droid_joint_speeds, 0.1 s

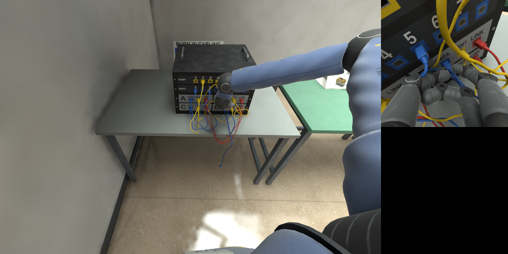R joints 96 48 -120 107 -59 -56 -70, 882 -422 933, 69 -39 -61, -68 -65 -35, 0, tips 0 1 166, 15 24 176, -15 -25 119. Torso joints 753. Base. Head -14 46. Camera 132 -25 1570, 67 -16 -72, -24 -97 0

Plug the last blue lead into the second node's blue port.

[0.00, 0.04, 0.00, 0.07, -0.04, -0.04, 0.04, 1.00, 0.000, -0.010, 0.008, 0.000, 0.000, 0.000, 0.000, 0.000, 0.000, 0.000, 0.000, 0.000, 0.00, 0.00, 0.00]
